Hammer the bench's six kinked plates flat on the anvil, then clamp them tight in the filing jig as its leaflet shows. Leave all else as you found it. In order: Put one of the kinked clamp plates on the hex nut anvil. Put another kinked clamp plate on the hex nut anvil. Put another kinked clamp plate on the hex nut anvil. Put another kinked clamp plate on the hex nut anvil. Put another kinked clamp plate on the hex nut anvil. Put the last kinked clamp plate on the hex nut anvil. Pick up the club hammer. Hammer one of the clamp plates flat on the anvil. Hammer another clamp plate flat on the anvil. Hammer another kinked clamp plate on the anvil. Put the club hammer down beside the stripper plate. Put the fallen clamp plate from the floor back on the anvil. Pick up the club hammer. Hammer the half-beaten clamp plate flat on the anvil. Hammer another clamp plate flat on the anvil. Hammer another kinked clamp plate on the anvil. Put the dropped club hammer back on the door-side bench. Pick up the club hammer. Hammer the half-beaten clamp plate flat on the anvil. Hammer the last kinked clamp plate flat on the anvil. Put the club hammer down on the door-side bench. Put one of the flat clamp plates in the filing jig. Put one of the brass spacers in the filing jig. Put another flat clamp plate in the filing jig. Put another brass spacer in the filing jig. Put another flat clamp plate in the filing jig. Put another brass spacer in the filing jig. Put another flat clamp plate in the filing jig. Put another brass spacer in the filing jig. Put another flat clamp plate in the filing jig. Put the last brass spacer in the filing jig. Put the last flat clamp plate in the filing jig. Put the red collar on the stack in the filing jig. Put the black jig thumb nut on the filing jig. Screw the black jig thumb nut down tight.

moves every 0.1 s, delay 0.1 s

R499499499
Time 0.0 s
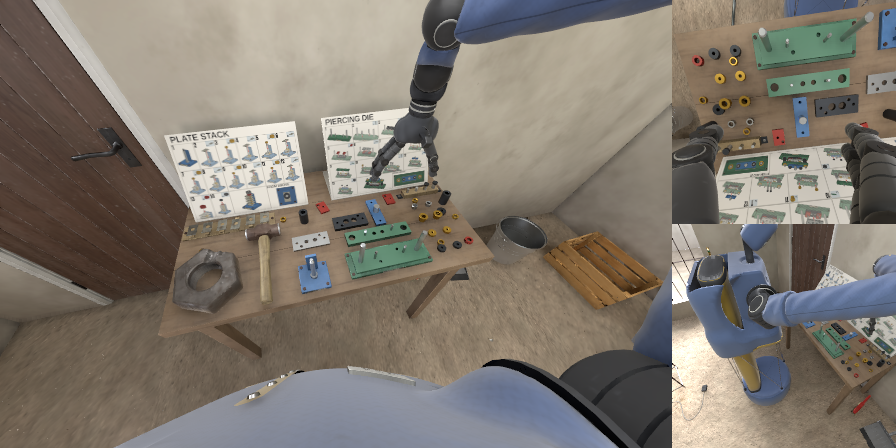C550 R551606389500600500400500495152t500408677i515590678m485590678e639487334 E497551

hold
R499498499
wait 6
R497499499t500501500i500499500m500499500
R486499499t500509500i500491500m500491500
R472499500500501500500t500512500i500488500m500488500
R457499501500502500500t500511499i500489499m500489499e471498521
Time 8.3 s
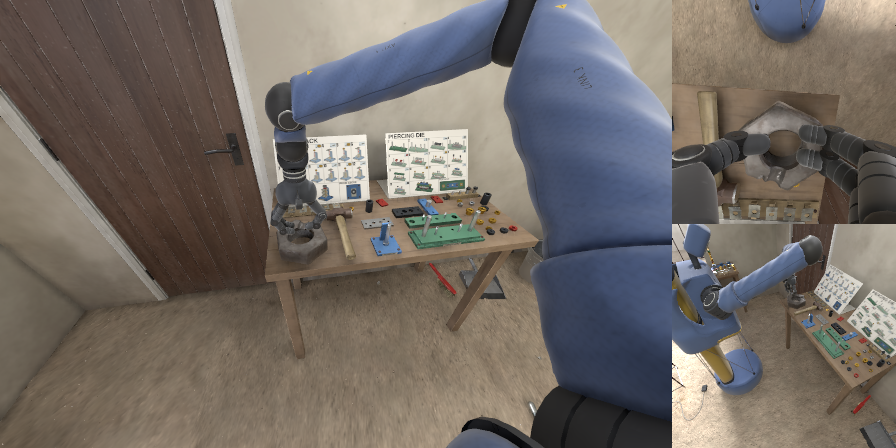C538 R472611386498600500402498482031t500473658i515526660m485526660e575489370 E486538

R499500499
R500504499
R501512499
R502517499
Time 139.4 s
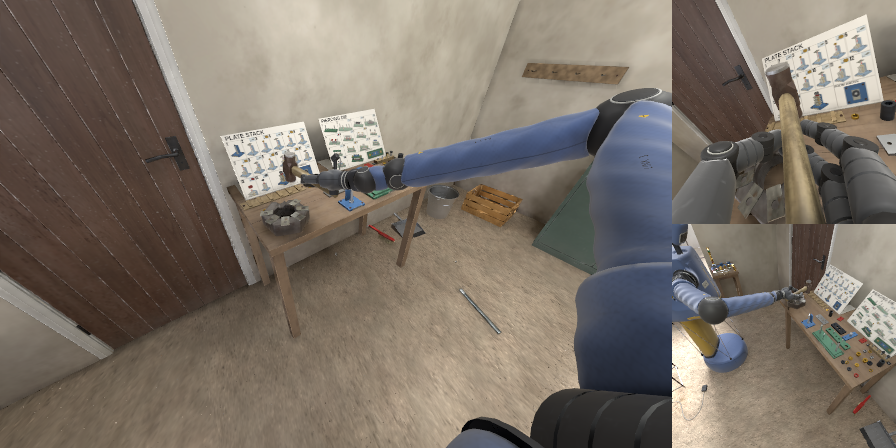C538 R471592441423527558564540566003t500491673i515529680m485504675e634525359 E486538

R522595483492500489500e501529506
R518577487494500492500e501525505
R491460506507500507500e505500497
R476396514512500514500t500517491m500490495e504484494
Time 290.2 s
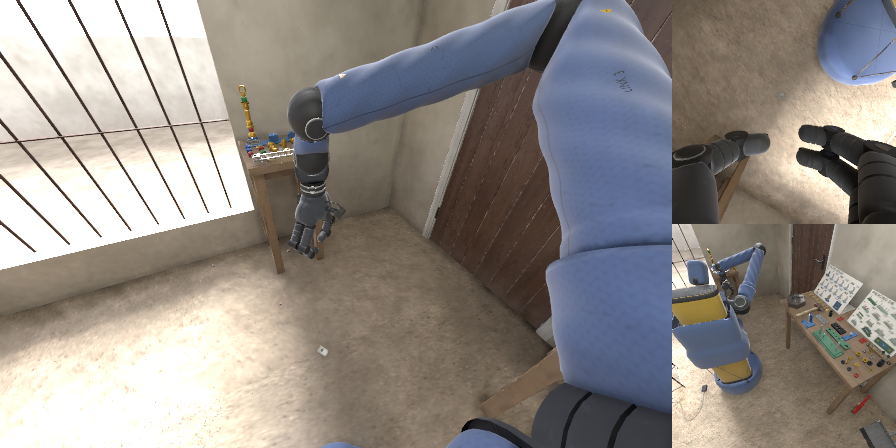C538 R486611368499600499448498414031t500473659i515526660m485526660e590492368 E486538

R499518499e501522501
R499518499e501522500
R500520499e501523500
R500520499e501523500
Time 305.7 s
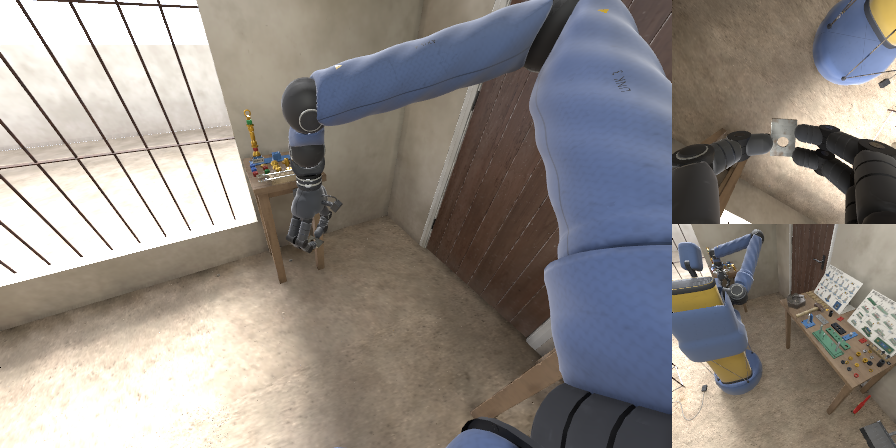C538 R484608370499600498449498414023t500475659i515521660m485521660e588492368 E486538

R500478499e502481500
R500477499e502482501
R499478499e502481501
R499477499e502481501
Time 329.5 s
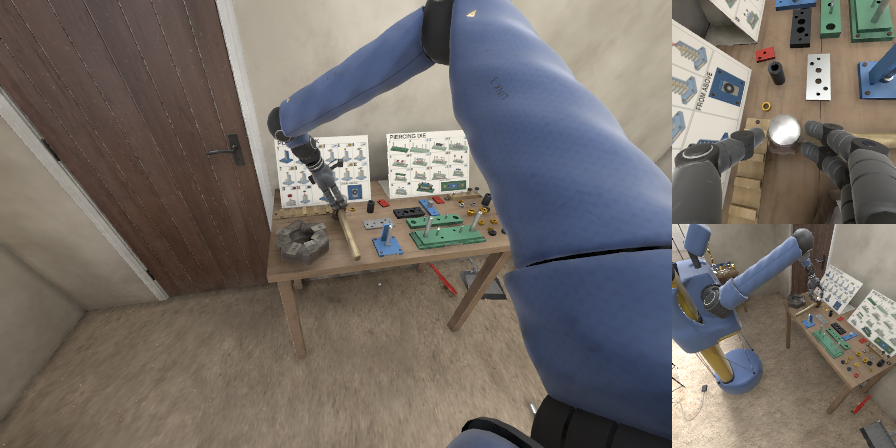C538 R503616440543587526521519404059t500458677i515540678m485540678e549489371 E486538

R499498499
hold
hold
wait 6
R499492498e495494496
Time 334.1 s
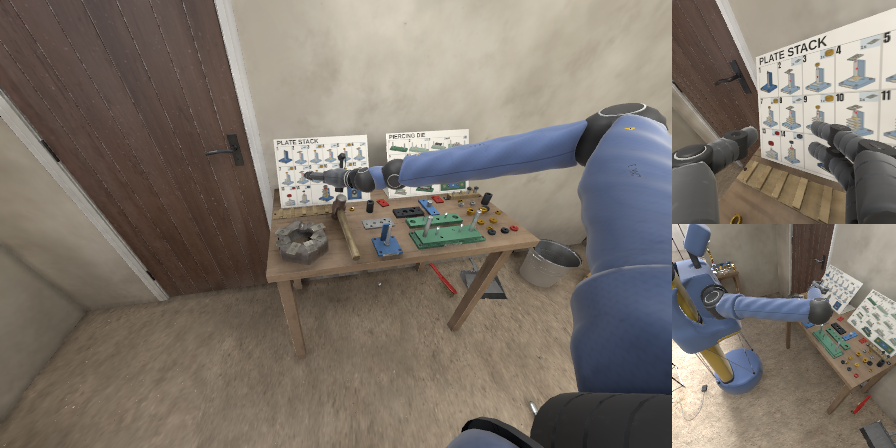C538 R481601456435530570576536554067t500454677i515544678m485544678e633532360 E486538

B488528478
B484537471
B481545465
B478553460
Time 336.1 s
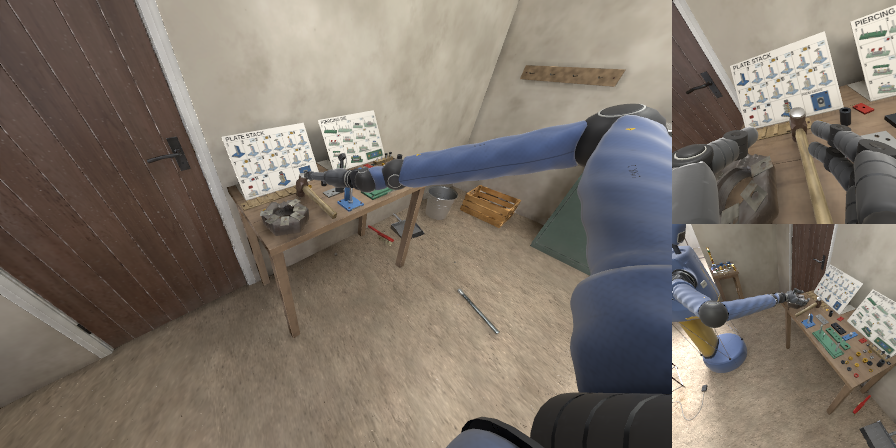C538 R482601457436530570576536554067t500454677i515544678m485544678e633533361 E486538

hold
R495508508t500505500i500495500m500495500
R493521520t500503500i500499500m500499500
R490531530t500508499i500495500m500494500
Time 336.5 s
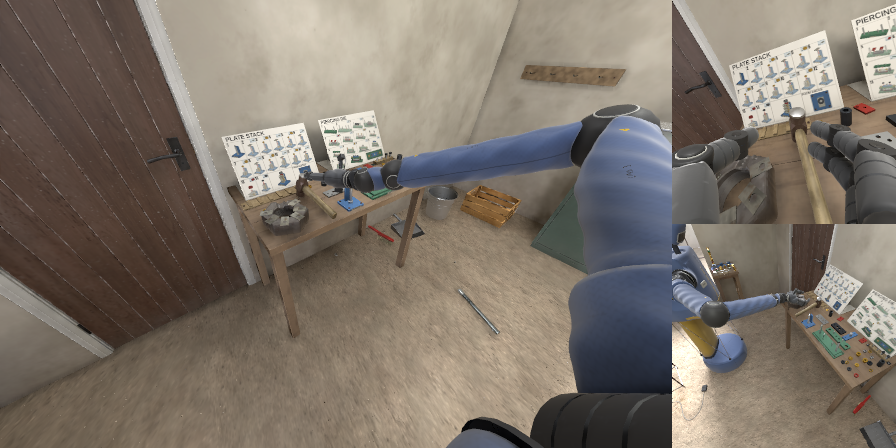C538 R480605461436530570576535554062t500457677i515542678m485542678e630535363 E486538

R489533532t500503500i500497500m500497500e473518519
R491531526t500505500i500495500m500495500
R494527517t500504500i500495500m500495500
R497523508500501500500t500504500i500495500m500495500
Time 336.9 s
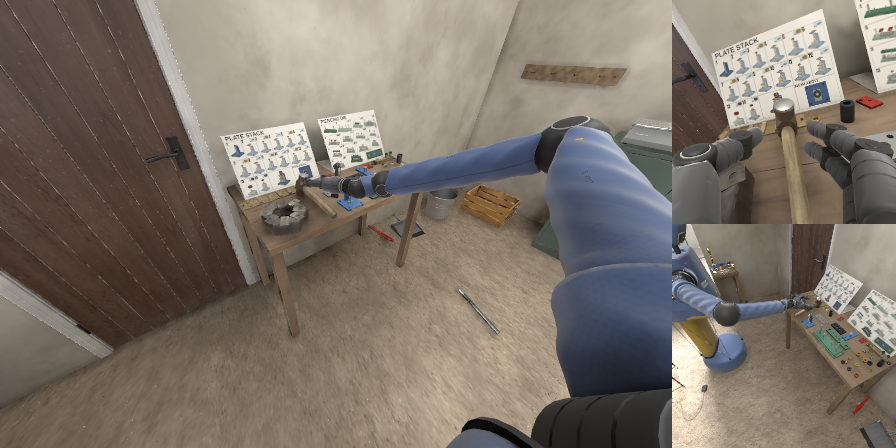C538 R477620473435531570576535555051t500463676i515537678m485537678e621541369 E486538

R499517502t500502500i500499500m500498500
R499509499t500512497i500491498m500491498
Rt500501500i500498500m500498500
Rt500506499i500495499m500494499
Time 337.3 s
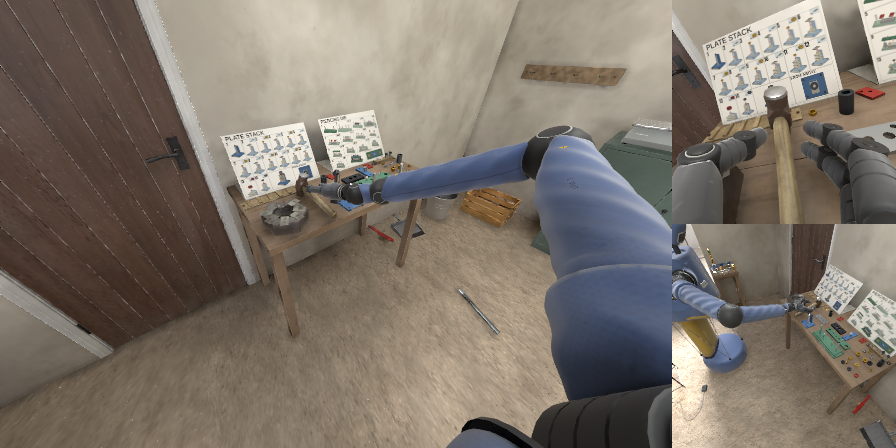C538 R476624473436530570576536554039t500470675i515532677m485531678e620545370 E486538

R499498499t500494502i500502501m500503501
Rt500496501
hold
Rm500501500
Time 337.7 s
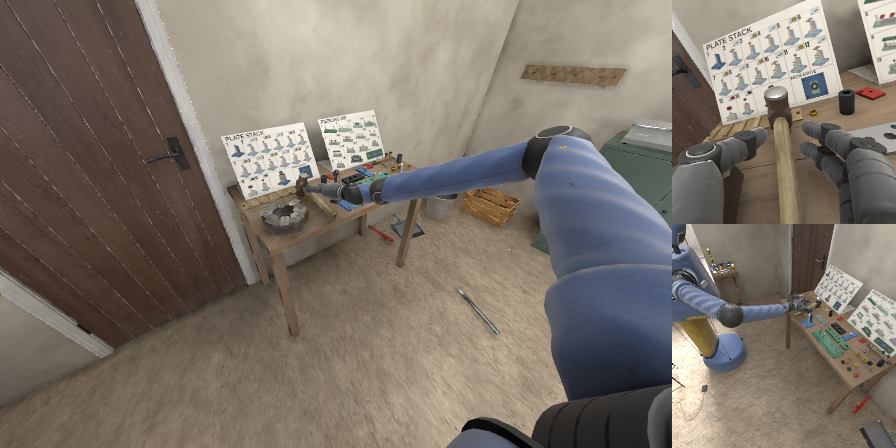C538 R476624473436531570576536554045t500465677i515533678m485533678e620545370 E486538

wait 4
R499498498
hold
hold
hold
R499506495t500501500i500499500m500499500
R499514491
R499519489501499500500
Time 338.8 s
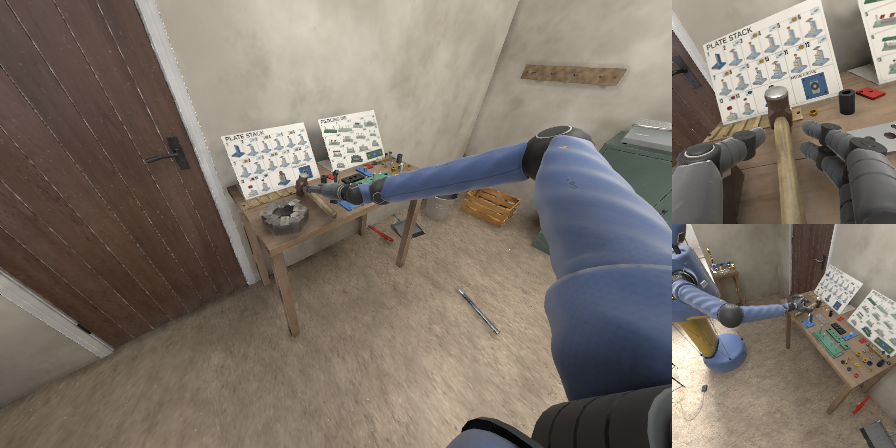C538 R476626472436531570576535554044t500466677i515533678m485533678e620546371 E486538

R499518490
R499514491
R499510493e497505502
R499504496e497501502
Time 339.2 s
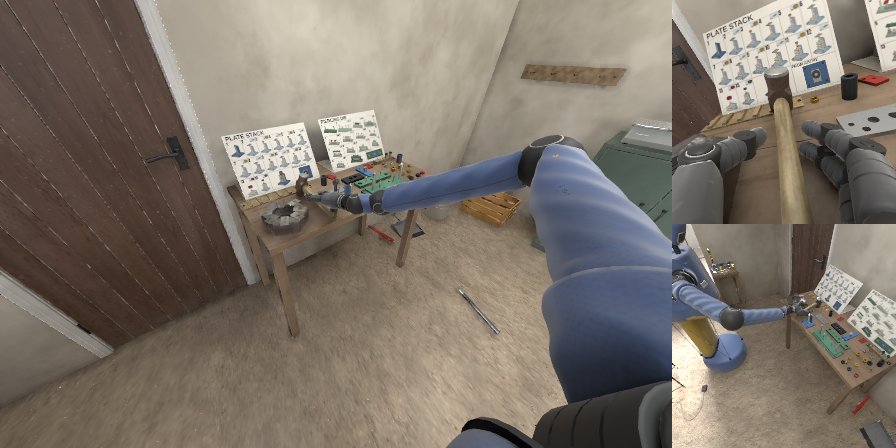C538 R476633468435530570576535555043t500466677i515532678m485532678e619550371 E486538

Re498502501
hold
hold
Rt500504500i500496500m500496500
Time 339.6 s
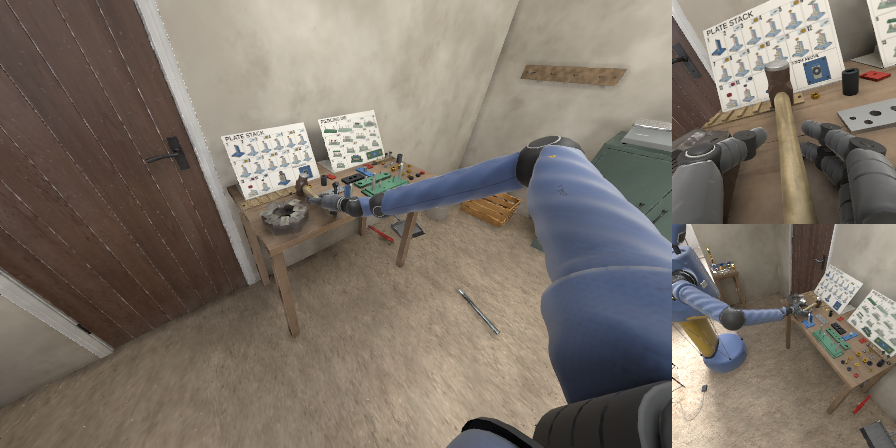C538 R476634468435530570576535555043t500466677i515532678m485532678e619550371 E486538

Rt500505500m500495500
Rt500505500i500496500m500495500
Rt500505500i500496500m500495500
Rt500505500i500496500m500495500
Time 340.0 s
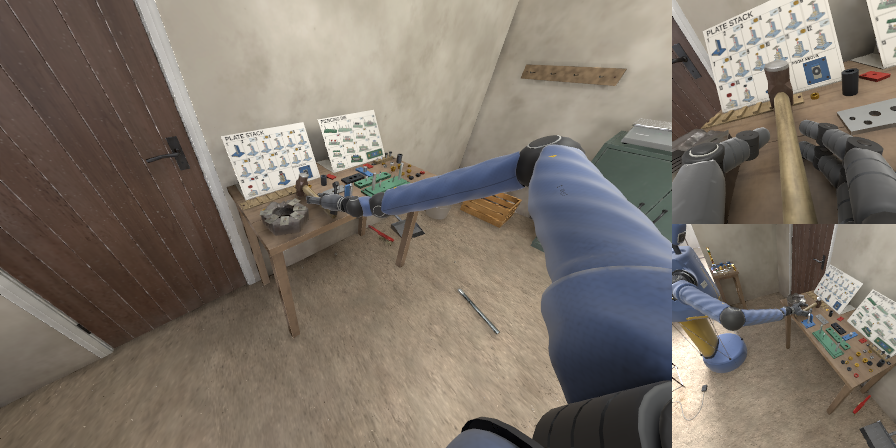C538 R476634468435530570576535555033t500472677i515528678m485527678e619550371 E486538

Rt500505500i500496500m500495500
Rt500505500i500496500m500495500
Rt500505500i500496500m500495500
Rt500505500i500496500m500495500
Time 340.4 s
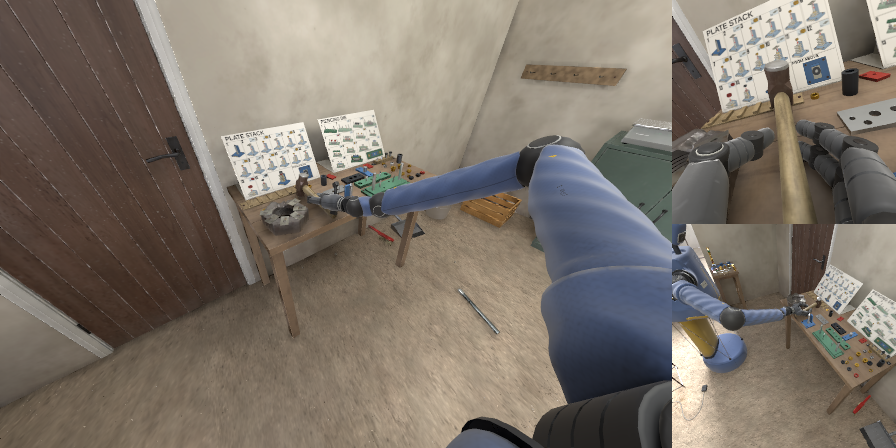C538 R476634468435530570576535555021t500478676i515523678m485521678e619550371 E486538

Rt500505500i500501500m500500499
Rt500501500i500499500m500499500
Rt500503499i500497499m500497499
Rt500505497i500494498m500494498
Rt500507497i500493498m500493498
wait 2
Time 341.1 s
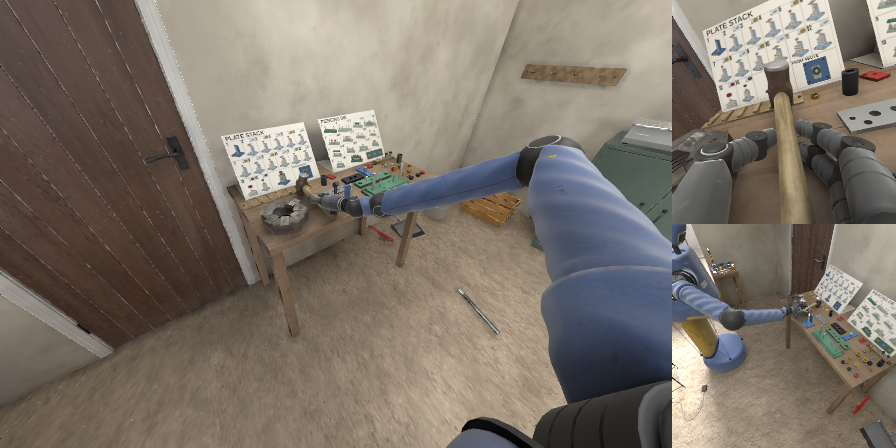C538 R476634468435530570576535555016t500481676i515522678m485519678e619550371 E486538

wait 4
Rt500513495i500489497m500490497
Rt500521491i500482494m500483494
Rt500524488i500480492m500481492
Rt500524488i500479492
Ri500478492m500483493
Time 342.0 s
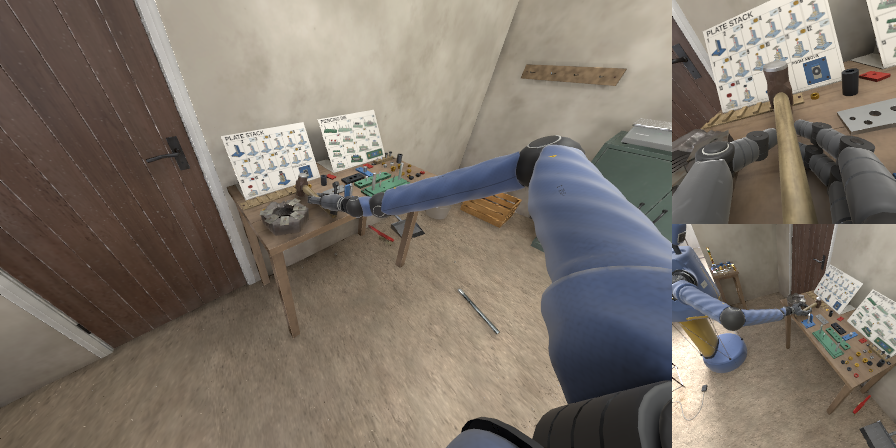C538 R476634468435530570576535555012t500483675i515521677m485515677e619550371 E486538

hold
R500496499
R500484499500499500500
R499469498
R500452498500499500500
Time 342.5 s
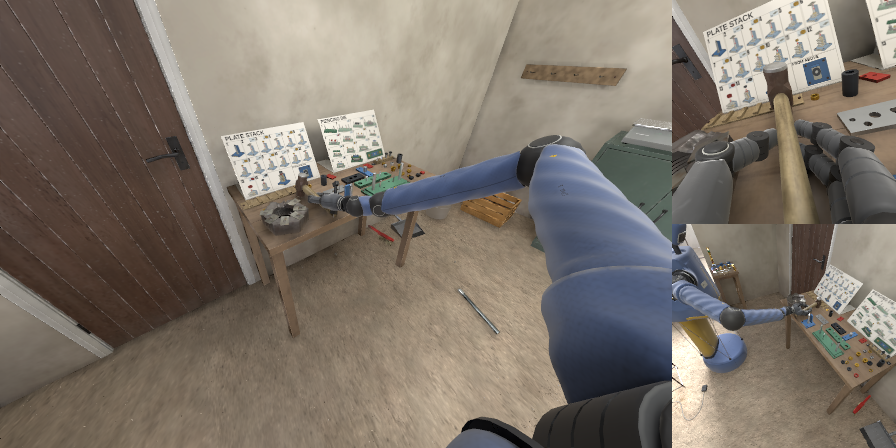C538 R476630467435531569576535555011t500484675i515522678m485515677e621547370 E486538

R499438498501498502500e512471491
R499431491502497503500
R498436482502497504500
R498450468502497504500
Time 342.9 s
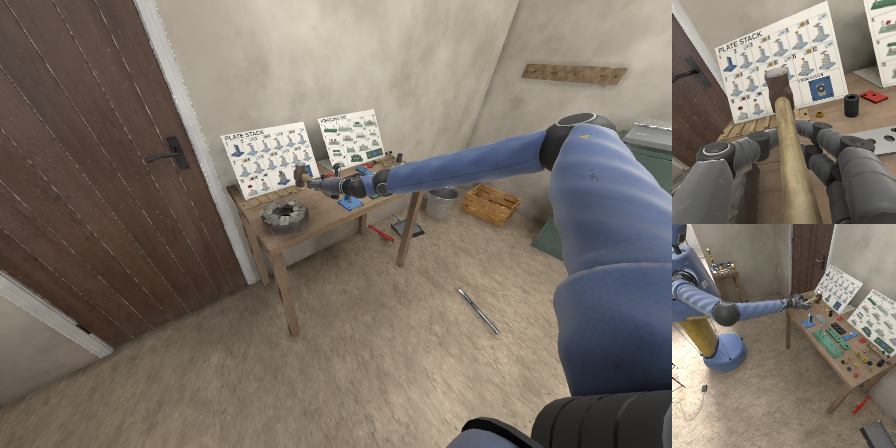C538 R476607464433533566574537556011t500485675i515522678m485515677e627534365 E486538

R500463457502497504500e523494484
R499473448503497504500e523498484
R499478446503497504500e523503484
R498482445503497504500e522509485
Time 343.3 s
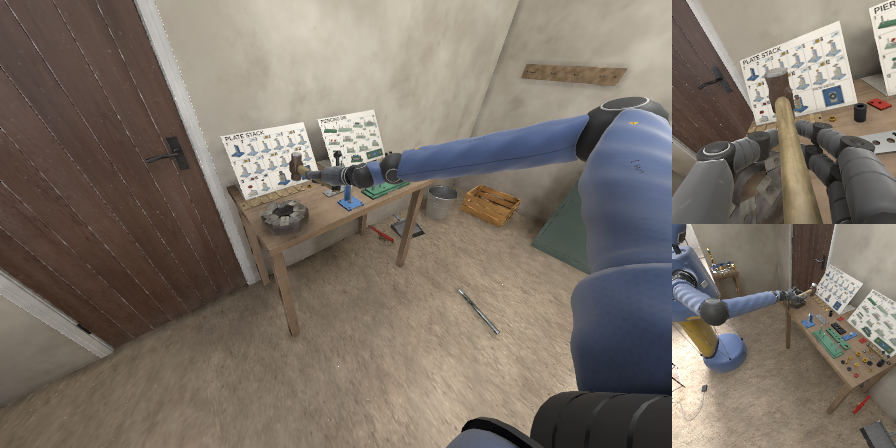C538 R477598447431533564572538558011t500485675i515522678m485515677e636529358 E486538

R499483447503497505500e522508485
R499484451503497504500e520507486
R499486457503498504500e517508488
R498488464502498504500e514509490
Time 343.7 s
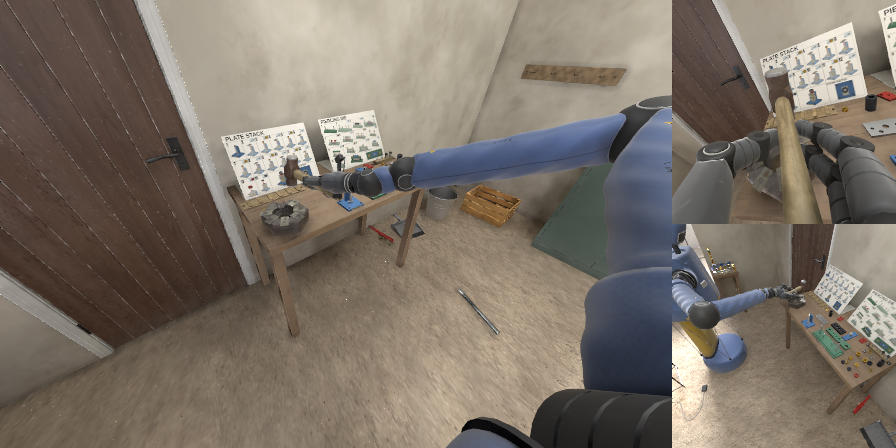C538 R477593425428532562569539560011t500485675i515522678m485515677e642528353 E486538

R498489472e509510493
R498491484e506511496
Re504511498
hold
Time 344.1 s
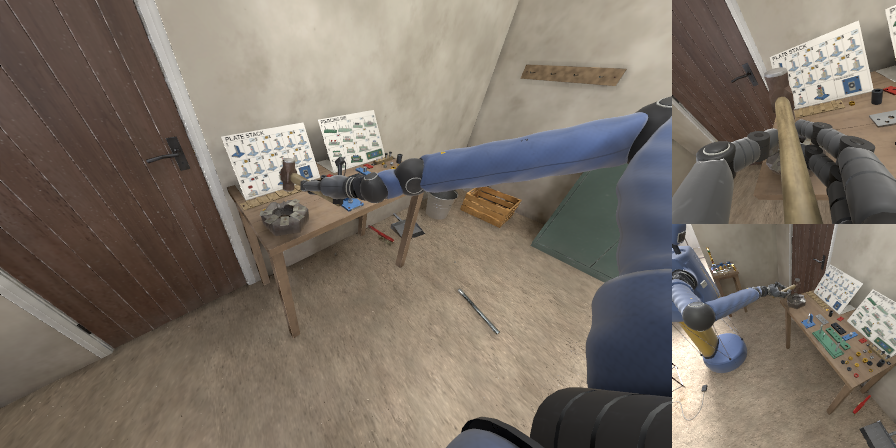C538 R477591417427532561569540561011t500485675i515522678m485515677e644527351 E486538

R499495499504499504500
R499495498505500505500
R499495498505500505500
hold
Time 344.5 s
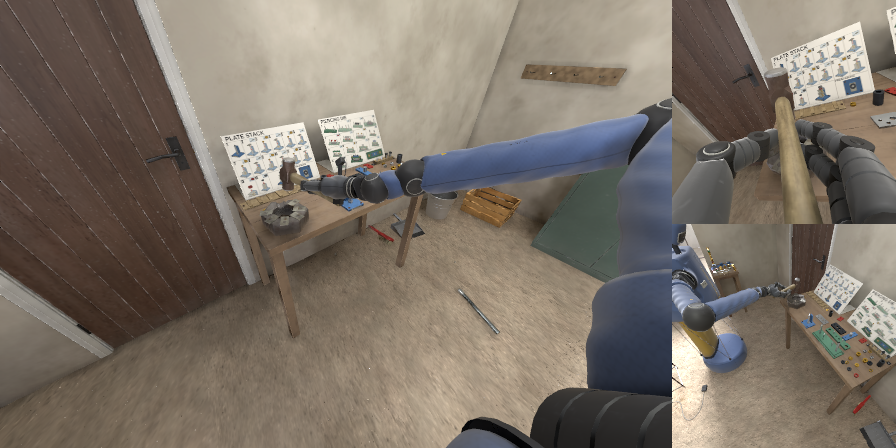C538 R477591418427530561568541561011t500485675i515522678m485516677e645529351 E486538

hold
hold
R499496498504500503500
R499496496506501502500
